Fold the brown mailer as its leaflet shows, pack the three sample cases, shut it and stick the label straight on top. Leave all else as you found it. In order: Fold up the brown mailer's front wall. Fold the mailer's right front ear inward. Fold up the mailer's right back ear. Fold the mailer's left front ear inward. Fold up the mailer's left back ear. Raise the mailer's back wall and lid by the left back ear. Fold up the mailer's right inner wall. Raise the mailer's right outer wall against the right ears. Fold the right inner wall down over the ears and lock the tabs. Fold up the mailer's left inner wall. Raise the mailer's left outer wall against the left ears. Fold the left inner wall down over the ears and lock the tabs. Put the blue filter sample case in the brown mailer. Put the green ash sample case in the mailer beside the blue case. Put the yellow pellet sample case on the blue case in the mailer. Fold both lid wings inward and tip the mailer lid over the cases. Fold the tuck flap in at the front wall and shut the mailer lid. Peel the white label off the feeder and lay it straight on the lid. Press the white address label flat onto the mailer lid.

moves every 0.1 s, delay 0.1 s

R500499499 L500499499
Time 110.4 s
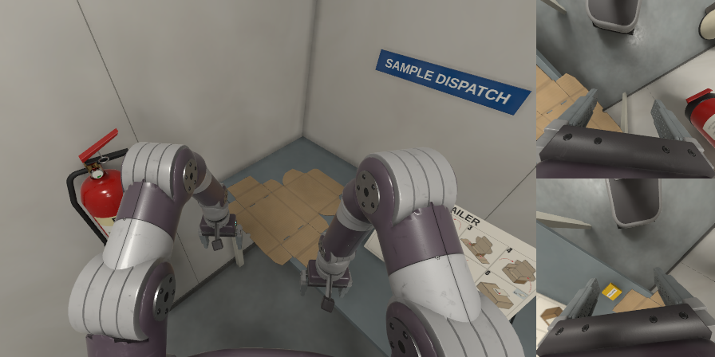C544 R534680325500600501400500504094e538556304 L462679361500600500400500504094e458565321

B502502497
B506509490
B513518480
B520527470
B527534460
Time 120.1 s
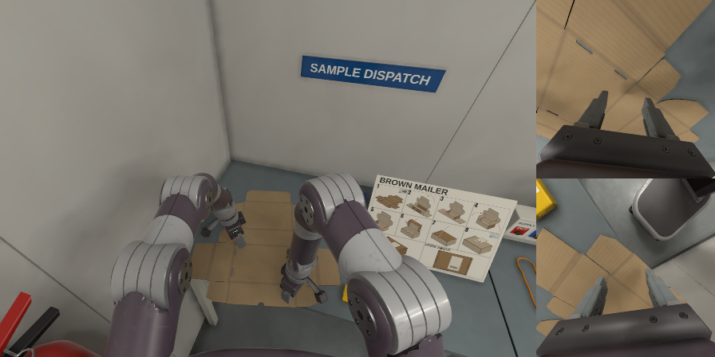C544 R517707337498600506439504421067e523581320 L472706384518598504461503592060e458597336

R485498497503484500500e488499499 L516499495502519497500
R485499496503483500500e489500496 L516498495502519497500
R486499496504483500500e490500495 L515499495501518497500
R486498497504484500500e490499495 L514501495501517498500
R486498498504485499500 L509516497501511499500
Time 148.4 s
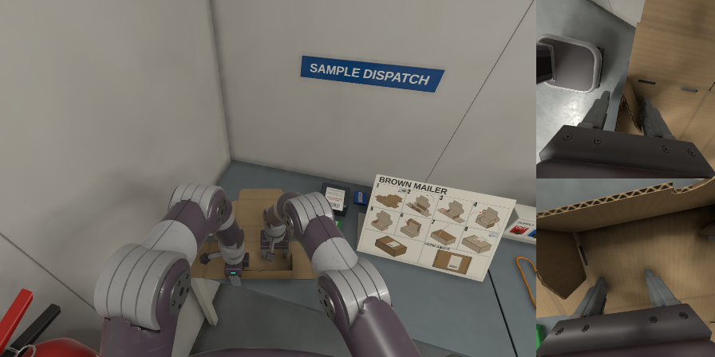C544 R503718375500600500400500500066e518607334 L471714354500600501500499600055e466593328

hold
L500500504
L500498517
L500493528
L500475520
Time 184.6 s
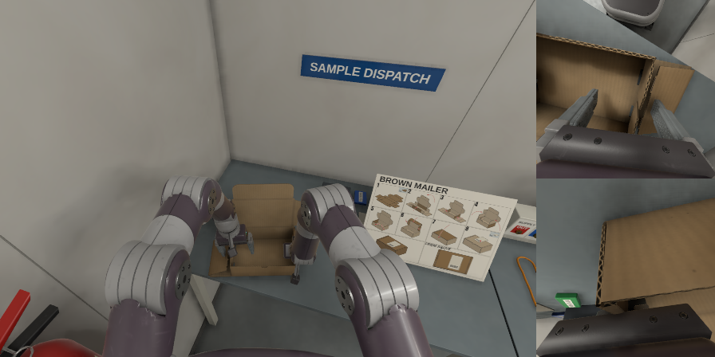C544 R522714379499583555400500498014e526598331 L470708373511599501401511497093e460594334

L464498494500500503500
L467510492
L474519491500500501500
L485515494500500501500
hold
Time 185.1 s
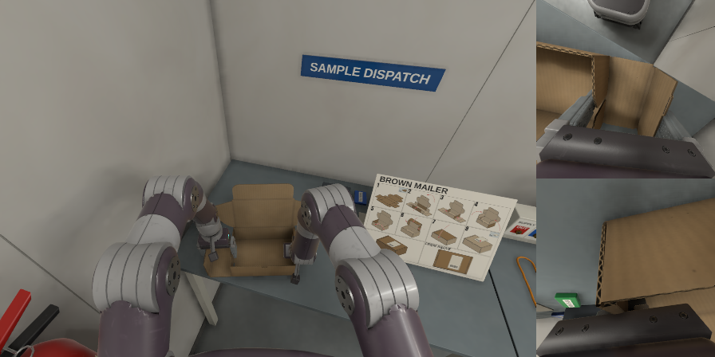C544 R522714379499583555400500498014e527598331 L454711370507600500400507498093e451594334

L500500500
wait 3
L500500500
hold
hold
L503507500
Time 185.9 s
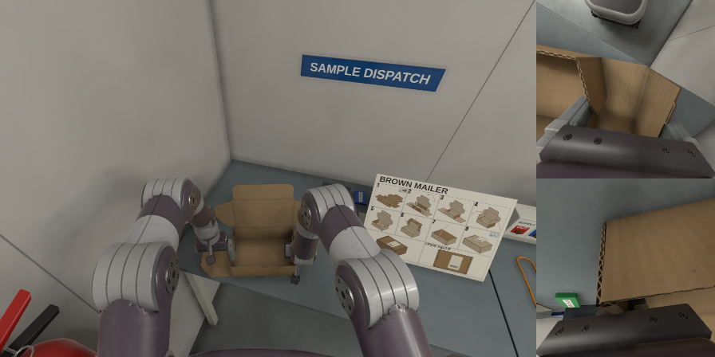C544 R522714379499583555400500498014e527598331 L453712369506600501400506498093e450595334

L507513500
L511511500
L512505500
L512501500
L511500500
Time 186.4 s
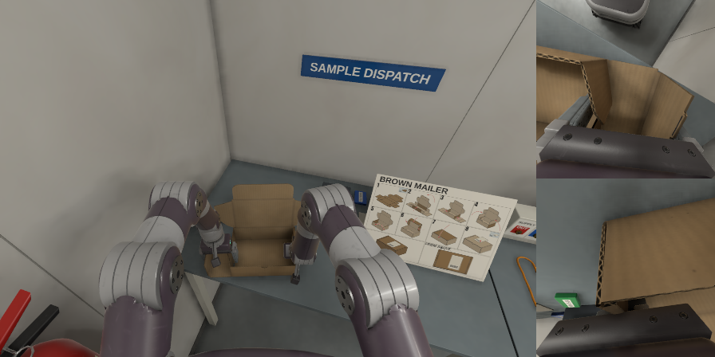C544 R522714379499583555400500498014e527598331 L457716369506600501400506498094e453599335

L511499500497500498500
L510497500494501495500
L510493500492501492500
L510490500491501491500
L510488500492501490500
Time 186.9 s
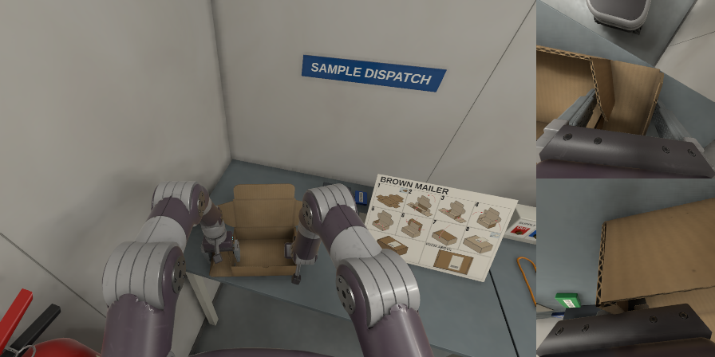C544 R523714379499583555400500498014e528598332 L458715369507600495400507498094e454599336

L511486500494501489500
L513484500497501489500
L515483500499500490500
L517484500501500490500
L519485500502500489500
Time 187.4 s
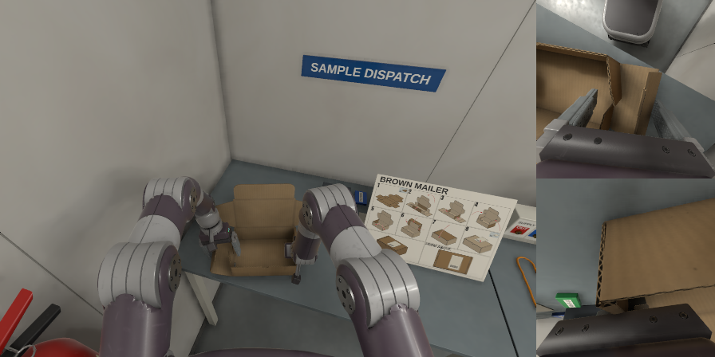C544 R523714379499583555400500498014e528599332 L460706370520597485402520498094e450596336

L517485502504499489500
L516484502506498489500
L516485503507497488500
L516486504506497488500
L515488504505498486500
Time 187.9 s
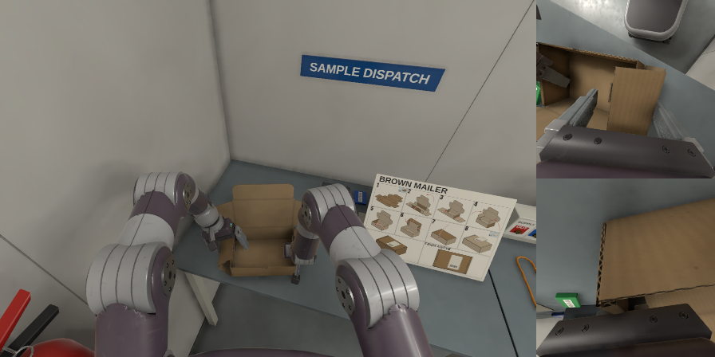C544 R522714379499583555400500498014e527598332 L468699370536593493407536498093e448590333

L513490504505498485460
L504496503503498490460
L496502501501499496467
L500503499
hold
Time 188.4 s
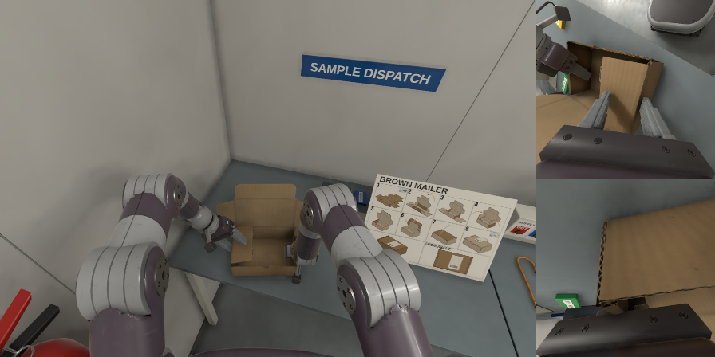C544 R523714379498583555400499498014e528598332 L472695372554584502416554498053e445590331

L502500500
hold
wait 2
L498502500
L495504500499501501497
L496506499499500507500
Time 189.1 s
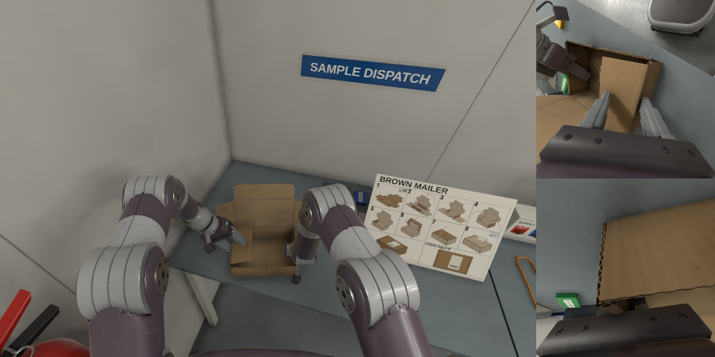C544 R522714379499583555400500498014e527598331 L471696372554584502416554498052e444591332

L499507499499500514496
L501508499500500518500
L501509500500500519495
L500511500499500520500
L500513500499500519496
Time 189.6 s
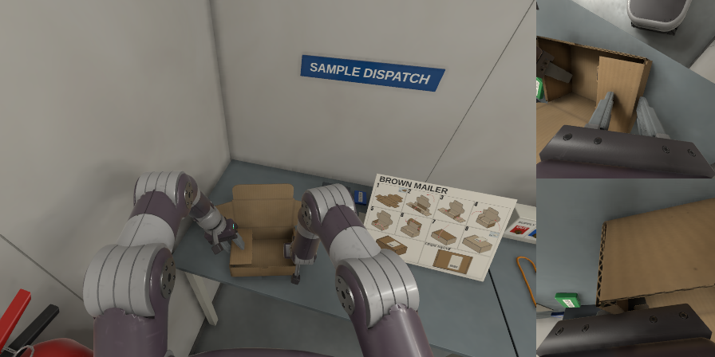C544 R522714379499583555400500498014e527598332 L470700372533594501406533498042e451589332

L499511502501500516500
L499509504502501512500
L499507505503500511500
L499506506504500510497
L499507506510500505500
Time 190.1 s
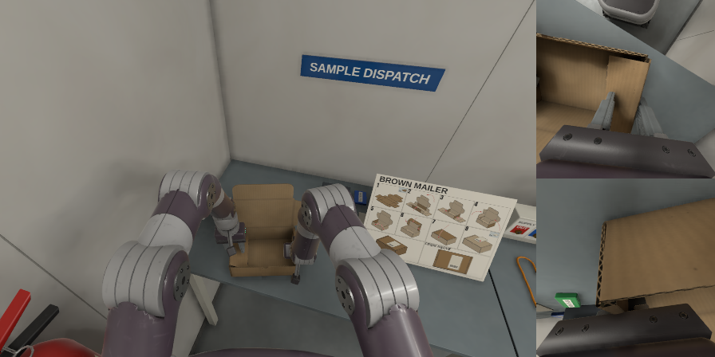C544 R522714379499583555400500498014e527598331 L469704373506600503400506498038e461590333

L498507507516500499500
L498508507518501497500
L498507507518501498497
L498505506515500500496
L498504504512499501500
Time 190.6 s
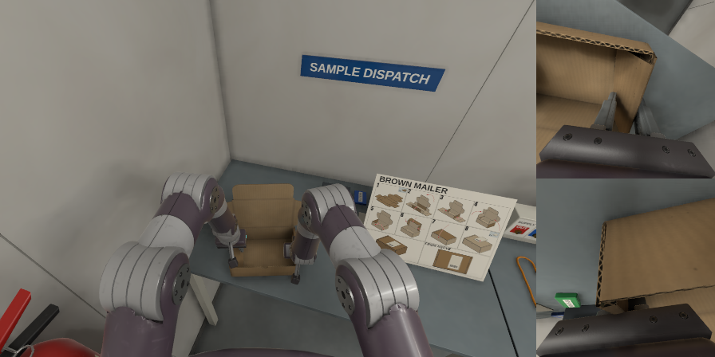C544 R522714379499583555400500498014e527598332 L469708376504596528400505499033e462590331

L497504503510499502500
L497504503510499503497
L496505505514499503500
L494506505516499503495
L492505503511499502500
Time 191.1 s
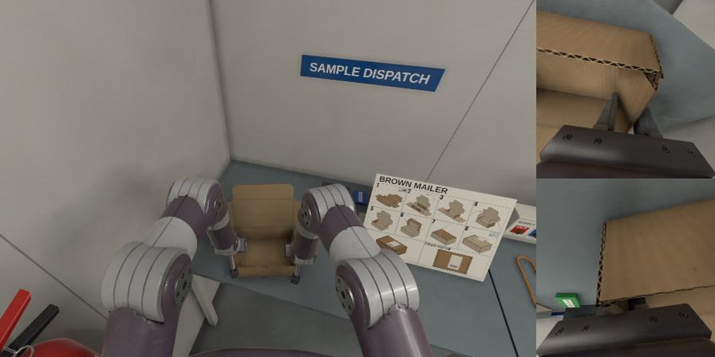C544 R522714379499583555400500498014e526598332 L468710379501587549400502499029e464593331

L491504501504499502497
L490503501500500505500
L490502501499500509500
L492501501499499507477
L495501500500499504500
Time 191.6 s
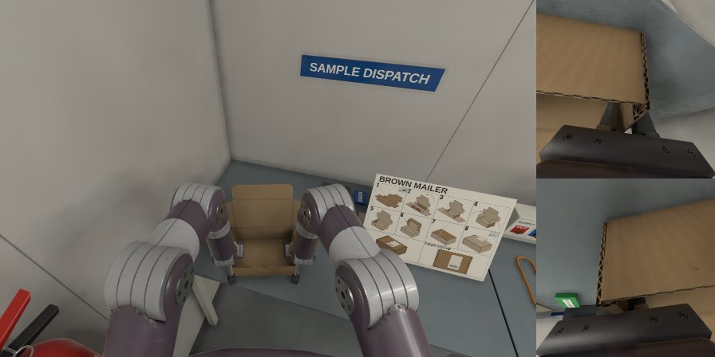C544 R521714379499583555400500498014e526598332 L465711379495582558400495499024e465597331

hold
hold
hold
hold
L497501501500500500500
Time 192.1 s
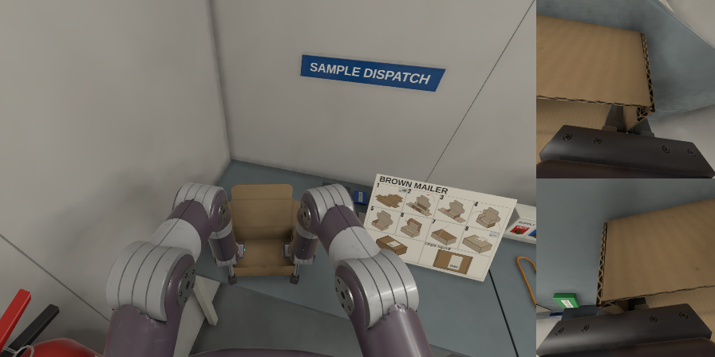C544 R521714379498583555400500497014e526598331 L465711379494582557400494498014e466597331

L501501501500500495500
L502501501500500494500
hold
hold
hold
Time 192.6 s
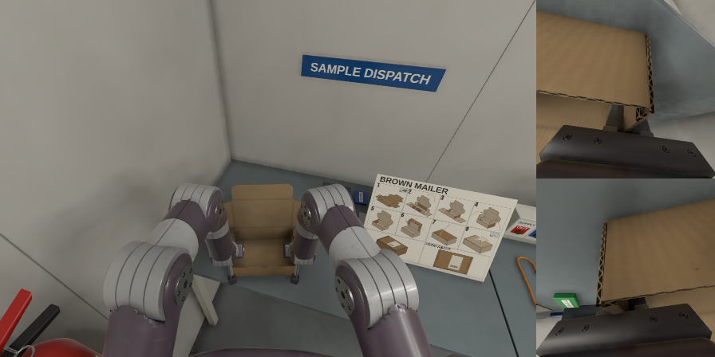C544 R521714379499583555400500498014e527598331 L466711379499582558400500498012e464597331

L501502500500500500506
L502504500
L502508500
L502511500499500500506
L502511500499500500506
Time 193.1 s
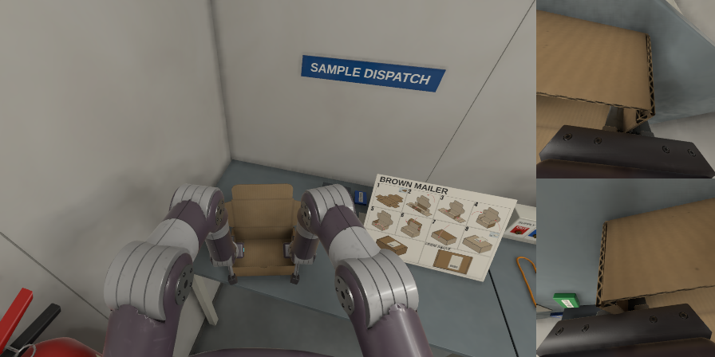C544 R522714380499583555400500498014e527599332 L466711380499581558400500498013e464597332

hold
hold
L501509500499500503490
L500510500499500505500
L500510500500500507500
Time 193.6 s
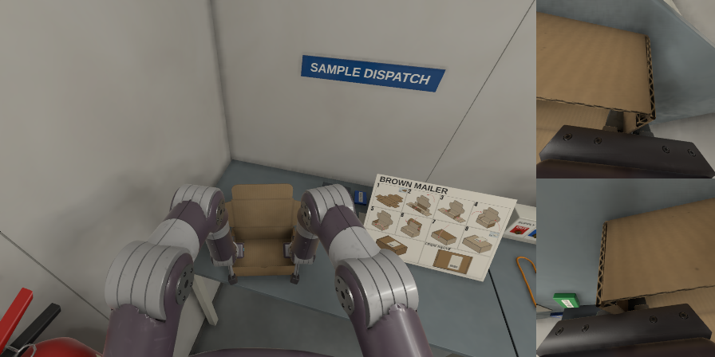C544 R522714380499583555400500498014e527599332 L466712380498582558400499498012e465598332

L499511500499500508510
L499512500500500507506
L500513500
L499512501
L499513501501498503500
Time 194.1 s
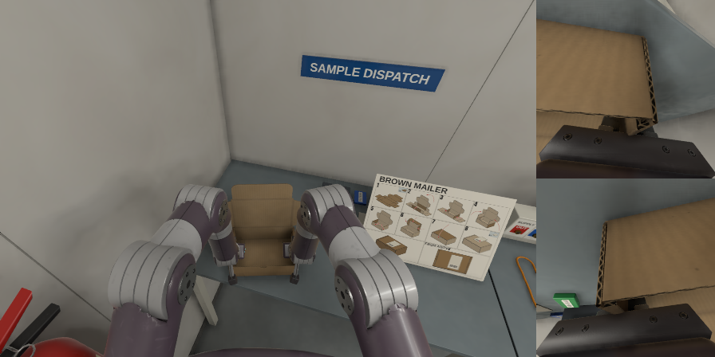C544 R521714380499583555400500498014e527599332 L465713380495582557400494500020e466598332

L499513501
L499513501501498502491
L501511501502498498500
L503510501502499494500
L503510501502500496500
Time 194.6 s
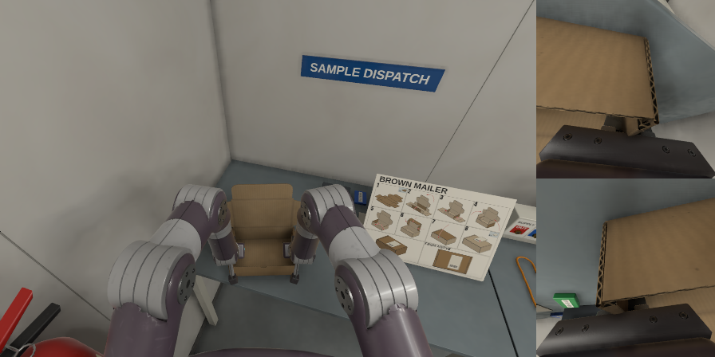C544 R521714380499583555400500498014e527599332 L466713380497583556400498497015e465598332

L502510501502501499496
hold
hold
L502507501502501500492
L502503501
L502500501502501500495
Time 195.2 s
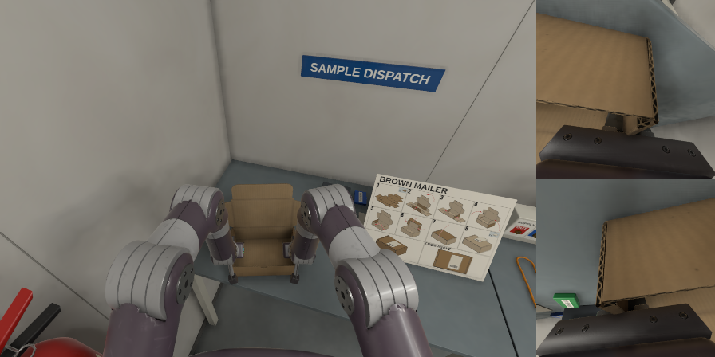C544 R521714380499583555400500498014e527599332 L466713380499583556400500497013e464598332

L502497501503501500511
hold
hold
L500499500
L499497500500500501500
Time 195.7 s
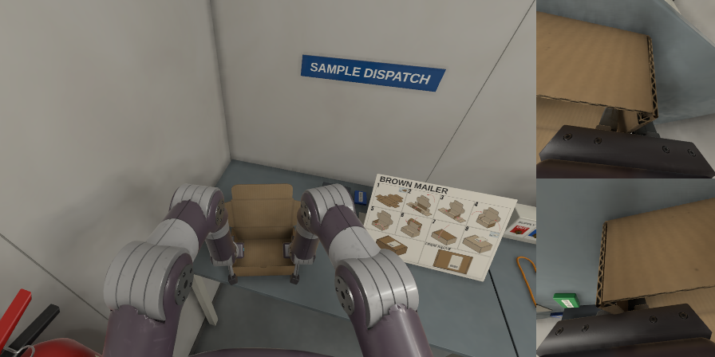C544 R521714379499583555400500498014e527598331 L466712379499582557400500498024e464597331

L497498500500500505500
L496499500500500509497
L497500500500500507497
hold
hold
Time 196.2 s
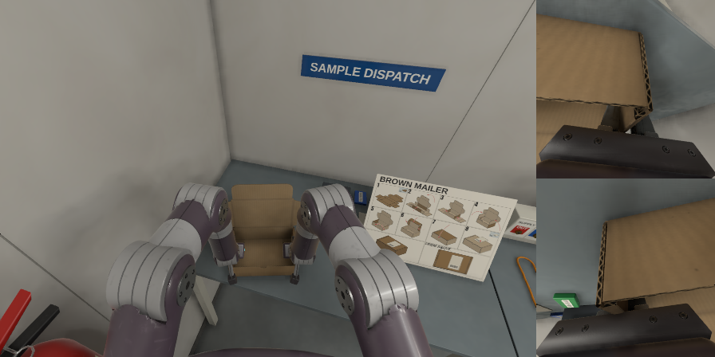C544 R521714379499583555400500498014e527598331 L464711379492581557400492498021e466597331

L500500500500500500479
hold
hold
hold
hold
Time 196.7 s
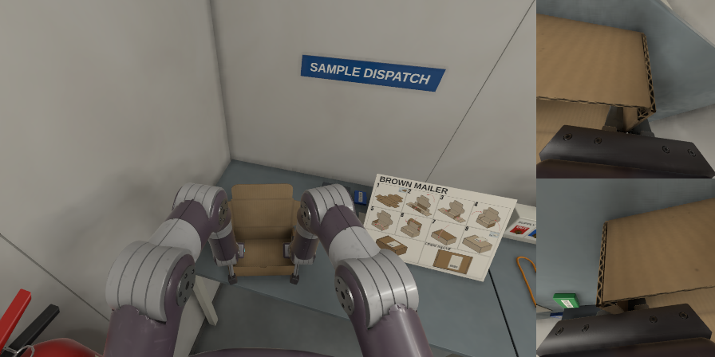C544 R521714379498583555400500498014e527599331 L465711379494582558400494498014e466597331

hold
hold
L501501500500500498500
L504501500500500494500
L504501500
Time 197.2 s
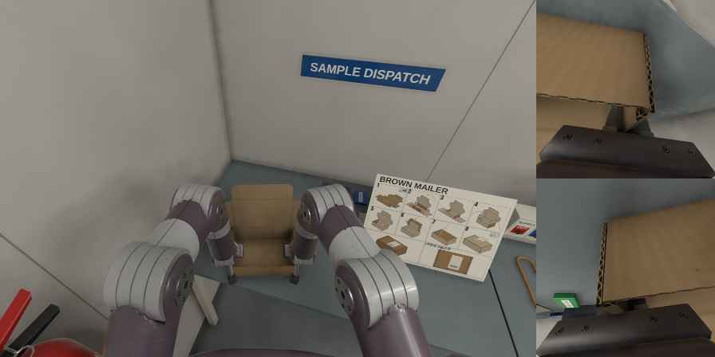C544 R521714379499583555400500498014e527599331 L465711379498582558400498498013e465597331

L503501500500500499500
hold
hold
L502501500500500500506
L502503500
L502505500
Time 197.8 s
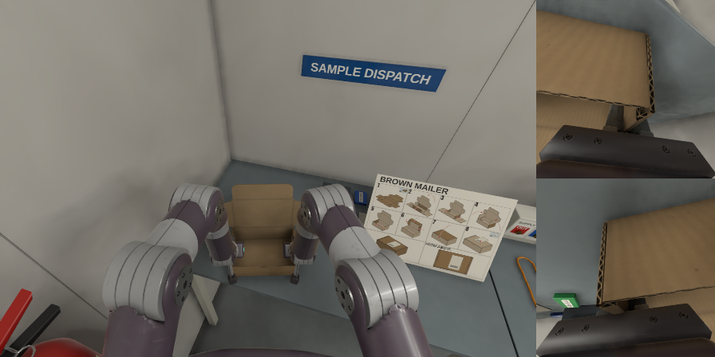C544 R522714379499583555400500498014e527599331 L466711379499582558400500498012e465597331

L502507500500500500506
L502509500
L502511500499500500506
hold
L502509500499500500506
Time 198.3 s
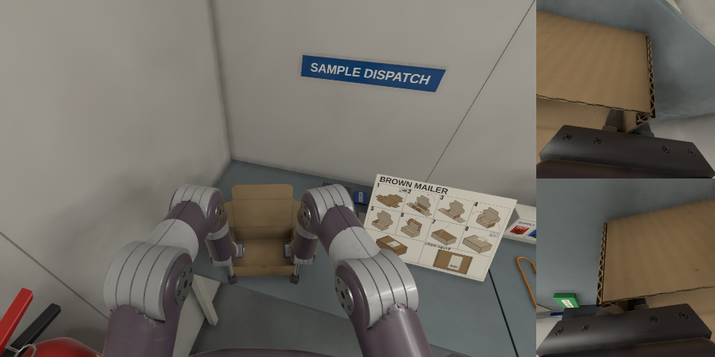C544 R522714380499583555400500498014e527599332 L466712380499581558400500498013e464598331

L502509500500500500500
L502508500
hold
L502507500500500501506
L500504500500500503500
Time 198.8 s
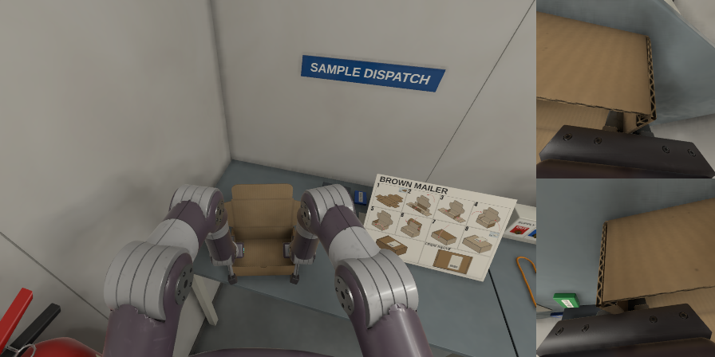C544 R522714380499583555400500498014e527599332 L466712380499582557400500498013e464598331

L499501500500500505500
L497500500500500506500
L496500500500500507500
L496500500501499506500
L497501500501499504506
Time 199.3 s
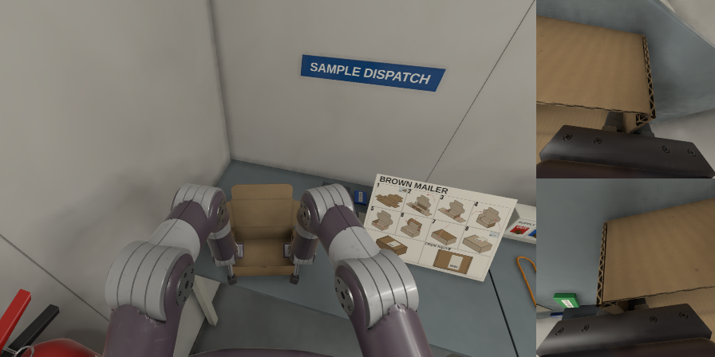C544 R521714379499583555400500498014e526598331 L465712379495582557400495499014e465597331

L497503500
L498505500
L498507500
L497509500
L498511500
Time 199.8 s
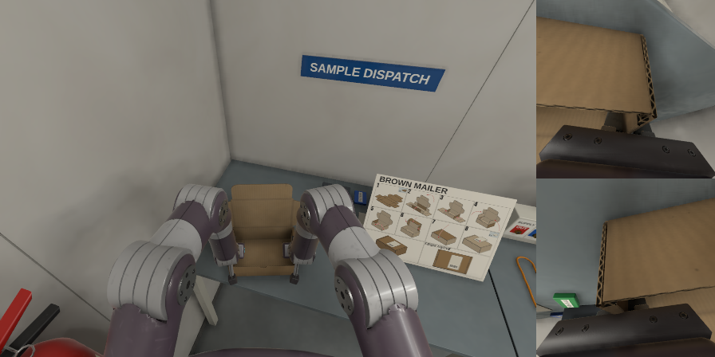C544 R521714380499583555400500498014e526599332 L465712380493582557400493498015e466598332

L498512500
hold
hold
hold
hold
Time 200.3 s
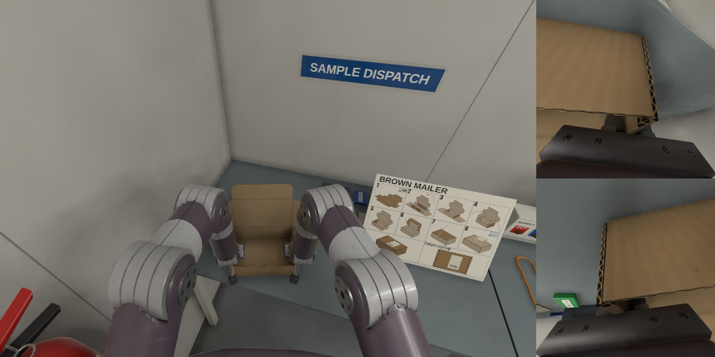C544 R521714380499583555400500498014e526599332 L465712380493582557400493498015e466598332

hold
hold
hold
L500507500501500500510
L502503500501500498503
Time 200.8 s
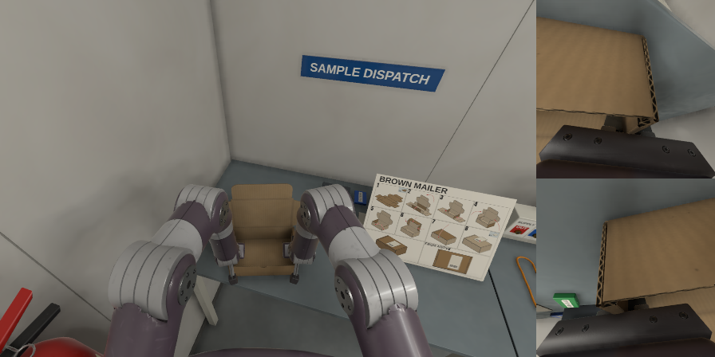C544 R521714380499583555400500498014e526599332 L465712380493582557400493498015e466598332

L503499501501500496500
L504495501502500495500
L504495501502501496500
hold
L501501501
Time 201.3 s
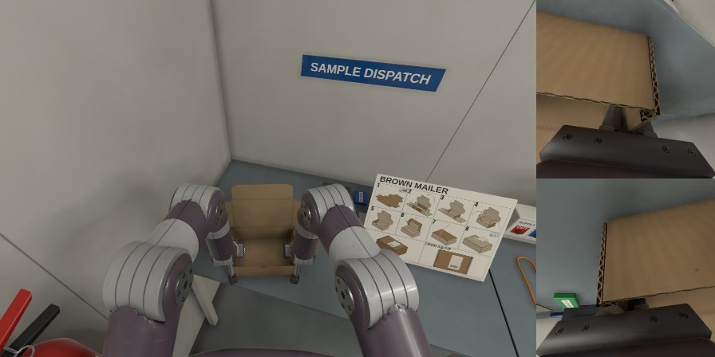C544 R521714379499583555400500498014e527598331 L466711379499582557400500498019e465597331

L501502500
L501503500500500501500
L500503500500500502500
L500503500500500503500
L499503500500500503500
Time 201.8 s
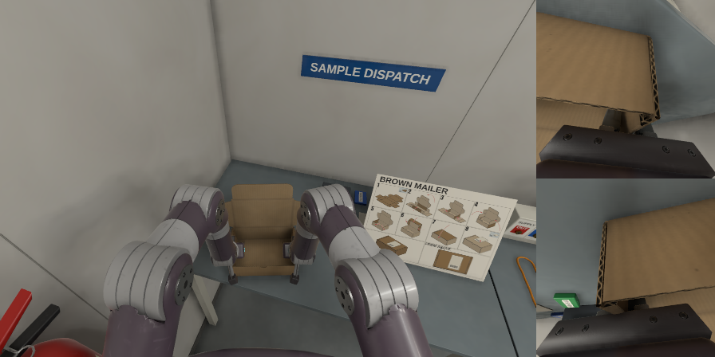C544 R521714379499583555400500498014e527599332 L466712379499582558400500498019e465598331

L499502500500500503500
L499502500500500504500
L499502500500500504500
L499503500500500503500
L499503500500500503500
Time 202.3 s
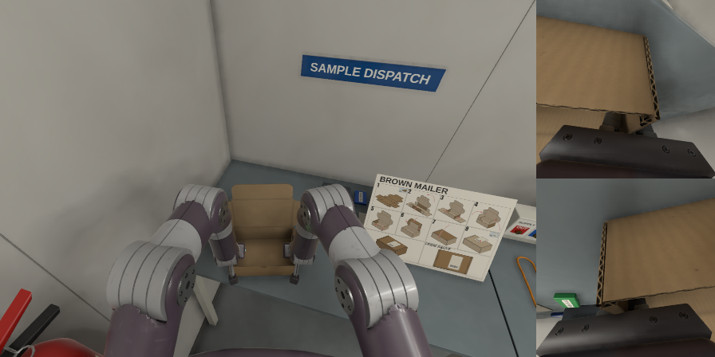C544 R521714379499583555400500498014e527599331 L465712379494582557400494498018e466598331

L498502500500500503500
L498502500501500503500
L498502500501499503500
L498503500500500503500
L499503500500500503500
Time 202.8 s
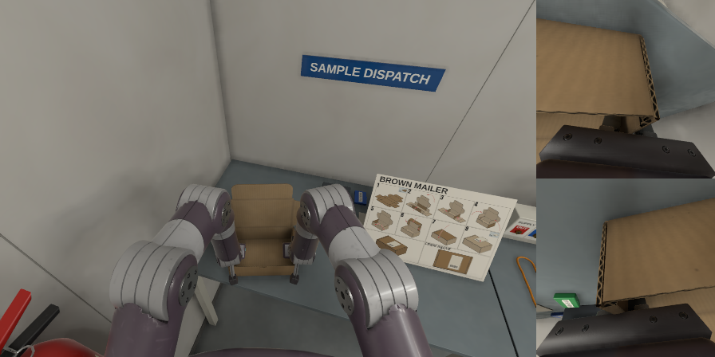C544 R521714379499583556400500498014e526599331 L464712379490581557401489498019e468598331

L498503500500500503500
L498503500500500503500
hold
L498503499501499502500
hold
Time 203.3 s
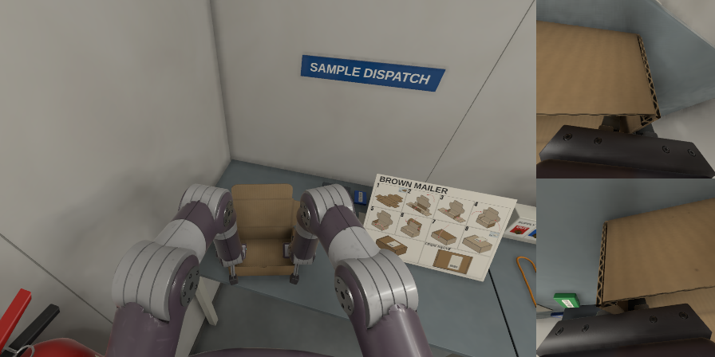C544 R521714379499583556400500498014e526599332 L464712380488581557401486499019e468598331

hold
L500500500501499495500
L503497500501499490490
L503497500501500490491
L502499500500500492484
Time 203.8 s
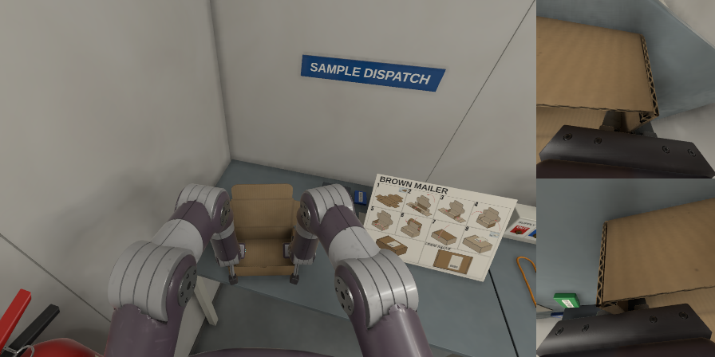C544 R521714379499583556400500498014e527598331 L465711379493582557400493498016e466597331

L501499500500500495500
L501499500500500496500
L501499500500500495500
L502498500500500494500
L502498500500500492500
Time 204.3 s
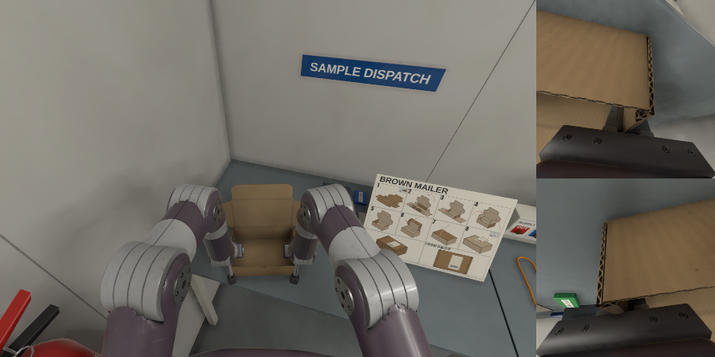C544 R521714379499583556400500498014e526598331 L466711379501582558400503497013e463597330

L503498500500501491500
L502498500500501493500
hold
hold
L501499500500500499510
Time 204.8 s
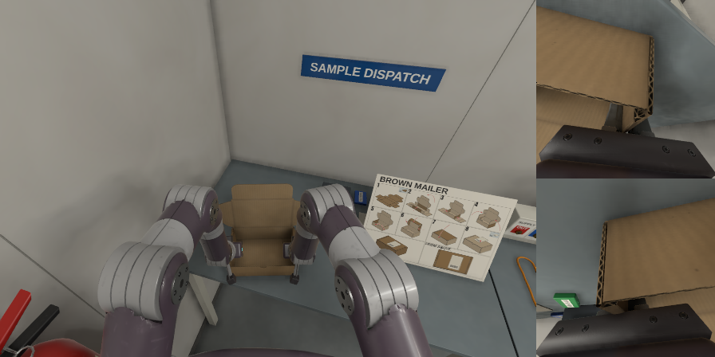C544 R521714379499583556400500498014e527598331 L466711379505581558400508498014e461597330

L502499500500500502504
L502500500500501504500
L500501500500501506500
L499502500499500506500
L499502499499500505500
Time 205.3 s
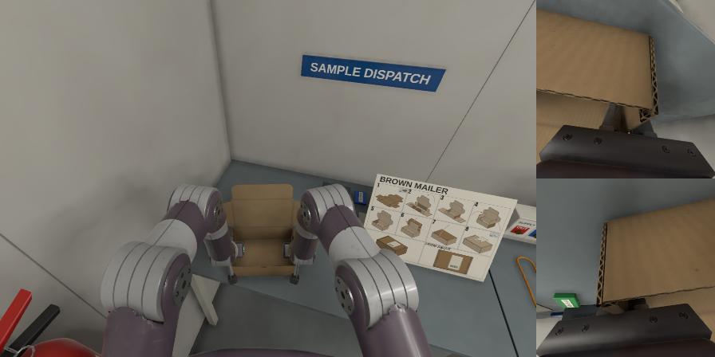C544 R521714379499583556400500498014e527599331 L466711379500581558400501498019e464597330

L499501500500500504500
L499501500500500504500
L499501500500500503500
L499501500500500502500
L499501500500500502500
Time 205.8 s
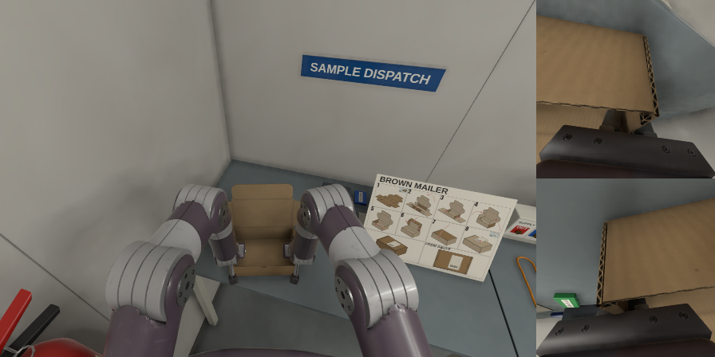C544 R521714379499583556400500498014e527599331 L465712379494582557400494498019e466597331

L499501500500500502500
L499501500501500502500
L499501500501500502500
L499501500500500502500
L499501500500500502500
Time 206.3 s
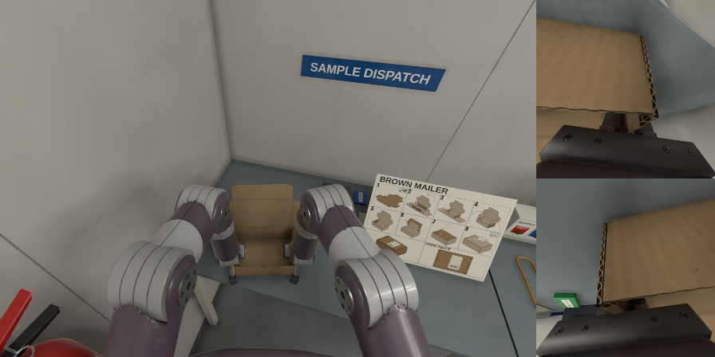C544 R521714379499583556400500498014e527599331 L465712379491581557400491498019e467598331

L499501500500500502500
L499501500500500502500
L499502500500500503500
L498502500
L498502500501499502500
